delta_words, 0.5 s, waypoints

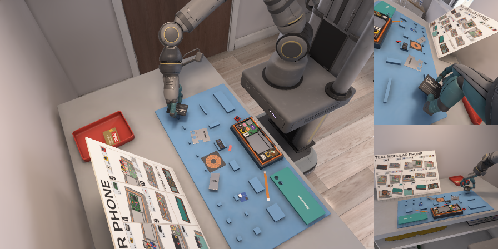R -54 624 508, 12 99 -3, -23 0 -97, 23, tips 14 15 91, 13 63 92, 5 37 53. Base. Camera 1490, -3 81 59, 100 4 0

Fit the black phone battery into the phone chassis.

R right 7 up 24 near 11 cw 6 tipright 1 close 15t500507498i501492498m500500500 B500500500
